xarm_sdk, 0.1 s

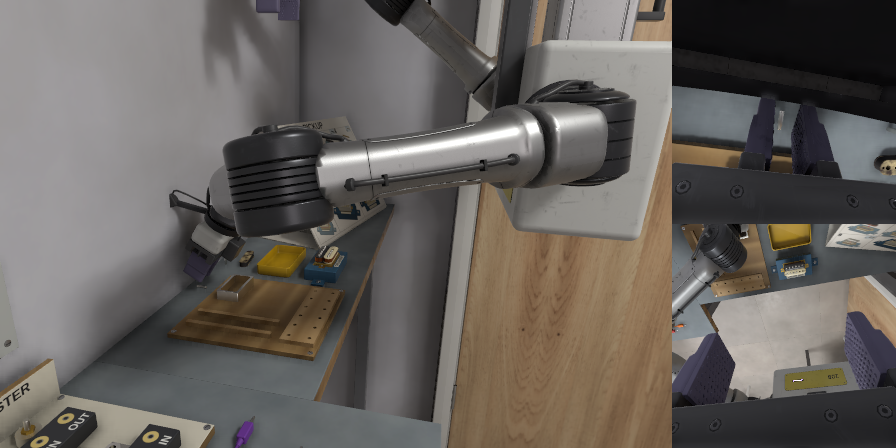R 500 30 487, 0 0 -100, 0 -100 0, 94. L 615 154 39, 50 0 -87, 0 -100 0, 18. Base. Camera 211 849 381, 20 -93 -31, -97 -22 3
right.set_servo_cartesian([499.9, 30.3, 487.2, -180.0, 0.0, 0.0])
right.set_gripper_position(850)
left.set_servo_cartesian([615.4, 154.0, 39.5, -179.8, -30.1, 0.1])
left.set_gripper_position(163)
base.move(0.0, 0.0, 0.0)

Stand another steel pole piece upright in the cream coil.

right.set_servo_cartesian([500.0, 30.3, 487.2, -180.0, 0.0, 0.0])
left.set_servo_cartesian([615.6, 153.0, 28.5, -179.8, -30.1, 0.0])
